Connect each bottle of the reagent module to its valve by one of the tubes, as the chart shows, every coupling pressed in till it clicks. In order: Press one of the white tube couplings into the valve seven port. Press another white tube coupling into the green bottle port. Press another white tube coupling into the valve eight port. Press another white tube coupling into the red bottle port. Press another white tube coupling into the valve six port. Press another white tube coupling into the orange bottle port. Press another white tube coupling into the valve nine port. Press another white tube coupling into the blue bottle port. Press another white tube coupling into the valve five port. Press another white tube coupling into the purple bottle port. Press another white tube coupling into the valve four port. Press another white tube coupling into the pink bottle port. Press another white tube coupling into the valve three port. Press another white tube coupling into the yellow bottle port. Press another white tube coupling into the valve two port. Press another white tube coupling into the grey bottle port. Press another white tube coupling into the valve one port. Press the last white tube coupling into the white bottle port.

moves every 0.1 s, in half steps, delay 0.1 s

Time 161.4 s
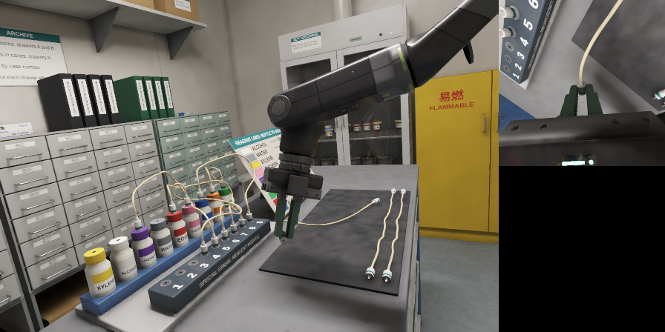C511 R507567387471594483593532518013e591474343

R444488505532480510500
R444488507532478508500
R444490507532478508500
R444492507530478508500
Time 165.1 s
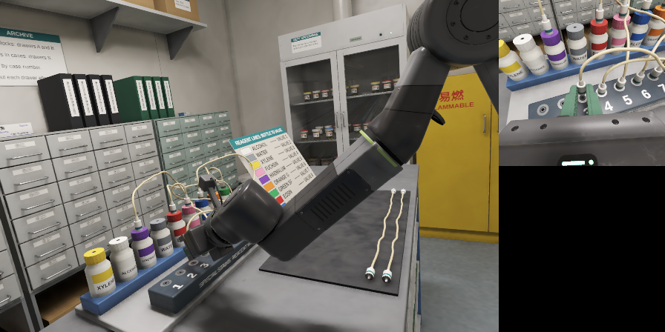C511 R460572394441551562572499569013e565487341

R502496500
hold
hold
hold
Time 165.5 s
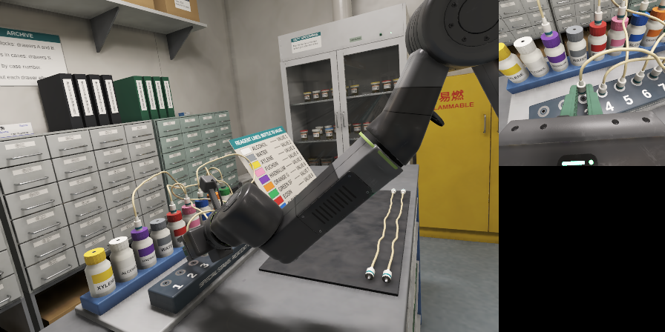C511 R460572394441549563573500568013e565487341

R502508500
R504518500
R504520500
R502518500
R502512500
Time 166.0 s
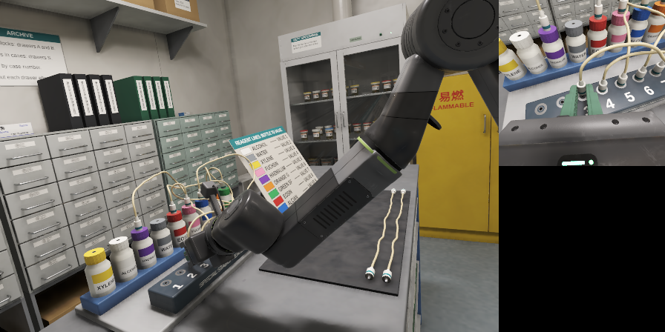C511 R460575394441549563573500568013e564488341

R502510500
hold
hold
R502512500
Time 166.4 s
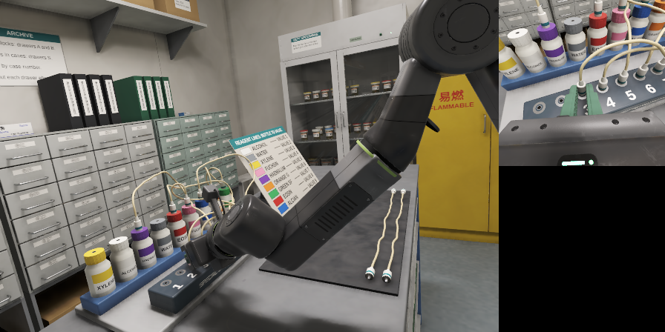C511 R460576394440549564573500568013e563489342

R502520500
R502526500
R502530500
R502530500
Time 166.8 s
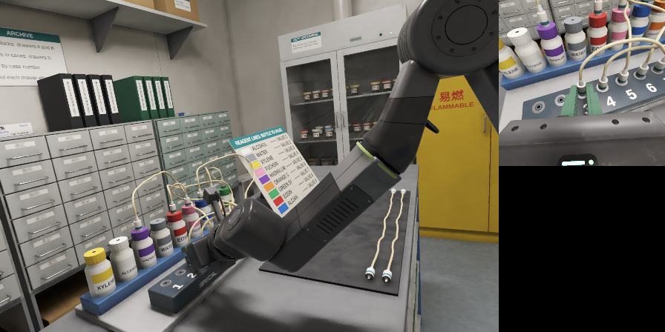C511 R460577394440547564573501568013e562489342

hold
R502510500
R502500500
R502496500
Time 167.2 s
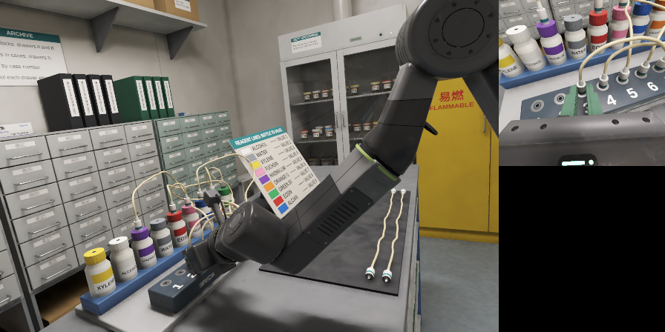C511 R460578394440548564573500568013e562490343

hold
hold
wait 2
R502496500500500500510
hold
